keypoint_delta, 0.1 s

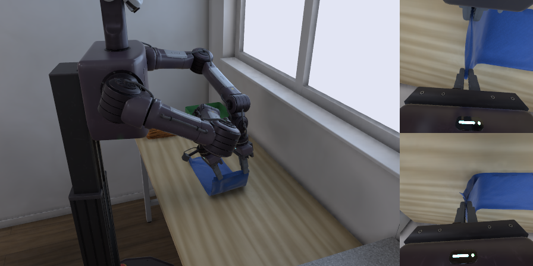R 68 777 1149, 37 93 0, -36 14 92, 4. L 175 776 1191, 18 98 -8, -35 14 92, 9. Base. Camera 892, -1 45 89, 100 1 0

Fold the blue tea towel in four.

R500500499498501504501500496 L500500499502499496499501505 B500503500
